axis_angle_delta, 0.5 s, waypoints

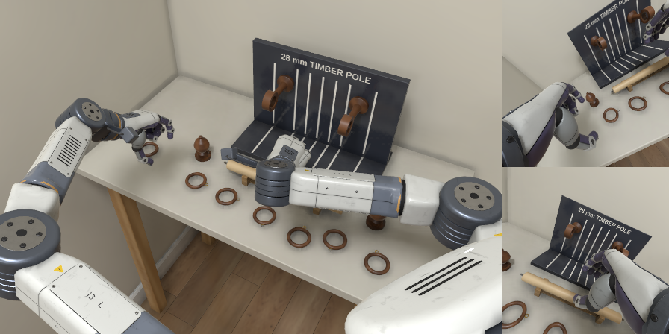R 637 175 143, 45 13 -88, 84 -39 37, 50, tips 15 14 124, 21 79 125, 4 79 126, -12 80 122, -27 82 109. L 658 448 154, 11 -24 -96, -87 44 -21, 43, tips 15 -7 119, 15 -86 120, 6 -43 74, -10 -40 66, -22 -39 59. Base. Camera -92 166 866, 70 7 -71, 8 -100 -2

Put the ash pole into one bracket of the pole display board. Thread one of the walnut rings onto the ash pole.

right position: 0.0 0.0 0.0; rotation: 0.07 0.18 0.98 0.1; gripper: 5.0; thumb: 0.0 0.0 -0.1; index: 0.0 0.0 0.0; middle: 0.0 0.0 -0.1; ring: 0.0 0.0 0.0; little: 0.0 0.0 0.0
left position: 2.1 0.0 -1.9; rotation: 0.42 -0.48 -0.77 15.2; gripper: 4.4; thumb: 0.0 0.0 0.0; index: 0.0 0.0 0.0; middle: 0.0 0.0 0.0; ring: 0.0 0.0 0.1; little: 0.0 0.0 0.0
